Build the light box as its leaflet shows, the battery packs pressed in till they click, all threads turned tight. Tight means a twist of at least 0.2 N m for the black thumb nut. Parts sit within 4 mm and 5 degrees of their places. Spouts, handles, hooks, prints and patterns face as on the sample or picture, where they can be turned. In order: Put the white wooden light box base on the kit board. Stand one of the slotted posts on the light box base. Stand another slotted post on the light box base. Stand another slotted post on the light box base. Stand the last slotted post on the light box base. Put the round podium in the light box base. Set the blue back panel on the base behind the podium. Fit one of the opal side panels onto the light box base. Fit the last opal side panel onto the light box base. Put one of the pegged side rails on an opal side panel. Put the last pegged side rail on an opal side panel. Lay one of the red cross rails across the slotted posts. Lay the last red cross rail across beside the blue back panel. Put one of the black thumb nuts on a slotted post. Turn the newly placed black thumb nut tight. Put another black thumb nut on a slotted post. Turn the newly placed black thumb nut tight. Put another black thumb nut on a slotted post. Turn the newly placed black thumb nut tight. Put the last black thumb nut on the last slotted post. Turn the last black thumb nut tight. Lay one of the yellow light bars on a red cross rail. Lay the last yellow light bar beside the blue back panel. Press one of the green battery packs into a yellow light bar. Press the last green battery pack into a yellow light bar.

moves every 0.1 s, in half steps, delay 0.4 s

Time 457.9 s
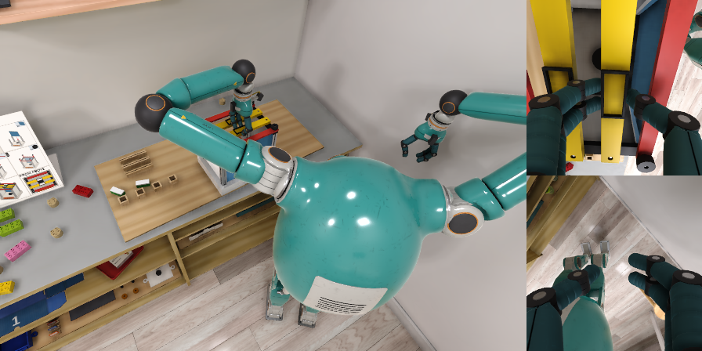C553 R648686416500600503598500479031t500475645i512523647m488523647e691599359 L497689441498600501556502417021t500519645i512481646m488481646e445629388

Lt500502500i500498500m500498500
Lt500502500i500497500m500497500
Lt500503500i500496500m500496500
Lt500504500i500496500m500496500
Lt500504500i500496500
hold
L500492500t500506500i500493500m500493500
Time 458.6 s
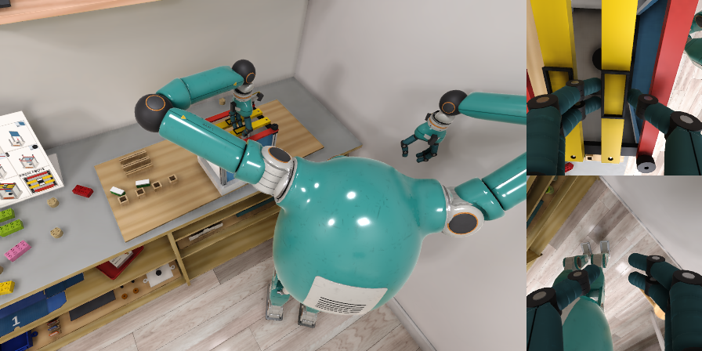C553 R648686416500600502598500479031t500475645i512523647m488523647e691599360 L497689442498600502556502417026t500522645i512479647m488479647e445629388

L500476500t500509500i500488500m500489500
L493462500500496500500i500491500m500491500
L475460494500482500500i500496500m500495500
L451466486500466500500m500499500
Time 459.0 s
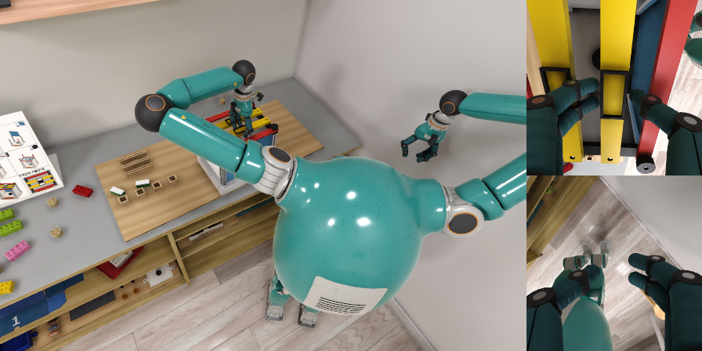C553 R648686416500600503598500479031t500475645i512523647m488523647e691599359 L497689441499600501556502417034t500526645i512475647m488475646e445629388

L422480477500452500500e492484424
L399492472500442500500e494486408
L387500468500438500500
L382506464500438500500
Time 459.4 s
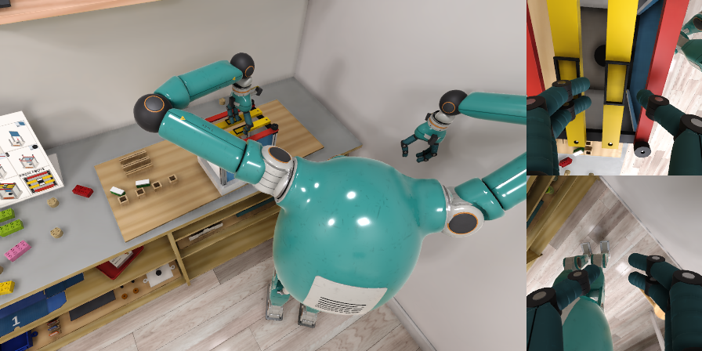C553 R648686416500600503598500479031t500475645i512523647m488523647e691599359 L494682441499600501560502420051t500534645i512465647m488466647e445627385

L382508464500440500500
L382512464500442500500
L382516467500442500500e511492451
L382518467500442500500e510496463
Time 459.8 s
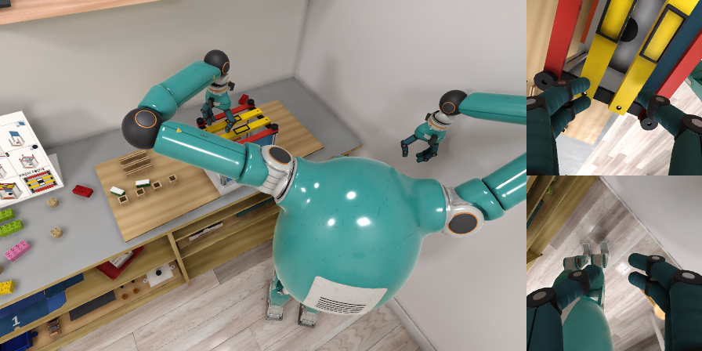C553 R648686416500600503598501479031t500475645i512523647m488523647e691599359 L475680435499600501587502450052t500535645i512466647m488466647e444624367

L384522465502444501500e508496473
L385528467500444503500e505496486
L385530467499444502500e500498497
L388538466500444500500e497502510
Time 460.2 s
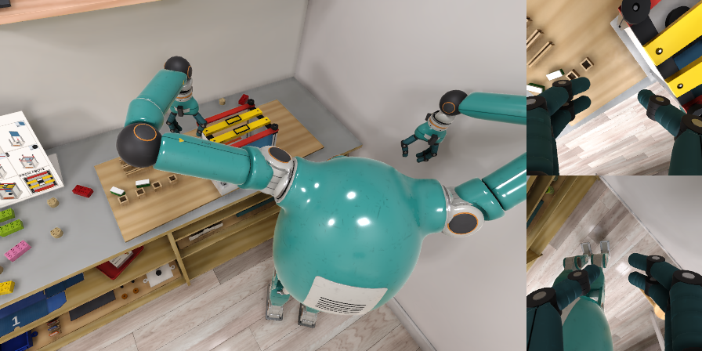C553 R648686416500600503598501479031t500475645i512523647m488523647e691599359 L449682427500600501600500492052t500535645i512466647m488466647e446621353

L390542467502446501500e494506515
L391550469499446502500e490512527
L396556469499446502500
L402566471499448502500
